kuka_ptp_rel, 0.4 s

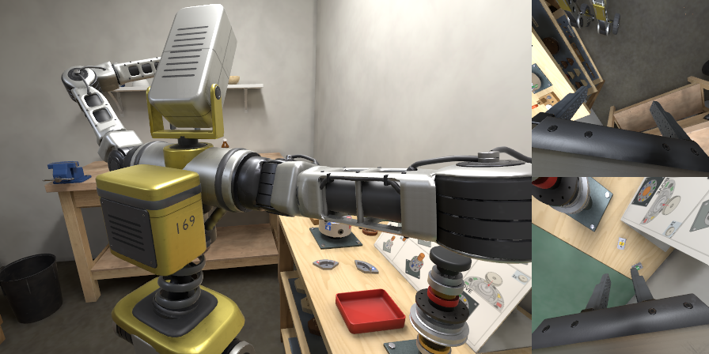R joints 67 119 -72 85 101 -89 64, 167 -664 193, 0 0 -100, 99 -13 0, 36. L joints -3 131 30 102 136 -101 29, 331 316 411, 0 0 -100, 0 100 0, 110. Torso joints 435. Base. Camera -373 -436 509, 82 49 -28, 51 -86 -3

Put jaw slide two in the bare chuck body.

R: PTP_REL {A1 2.17, A2 2.05, A3 -3.49, A4 5.86, A5 -2.83, A6 5.56, A7 -28.12}
